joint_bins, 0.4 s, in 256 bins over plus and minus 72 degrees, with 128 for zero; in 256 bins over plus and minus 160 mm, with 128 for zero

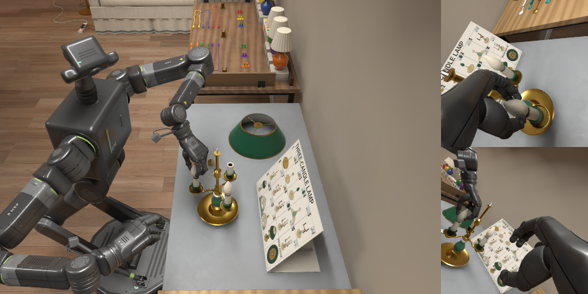R joints 119 112 -106 112 153 -61 -70, 332 -373 340, 35 54 -76, 41 64 65, 49, tips 15 15 124, 24 79 125, 6 78 125, -10 40 66, -22 39 60. L joints 105 25 -98 127 60 -70 78, 371 -26 238, -1 1 -100, -84 54 1, 24, tips 16 -29 124, 24 -67 125, 6 -67 124, -9 -40 62, -20 -39 55. Torso joints 261. Base. Camera 612 -890 1197, -12 72 -69, 99 16 0

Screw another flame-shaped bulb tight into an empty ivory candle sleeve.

128 128 128 128 128 128 128 130 128 128 128 128 128 128 128 128 128 128 128 128 128 128 128 128 137 127 120 153 157 65 23 127 129 129 128 128 128 128 128 128 128 127 125 127 127 126 127 128 128 128
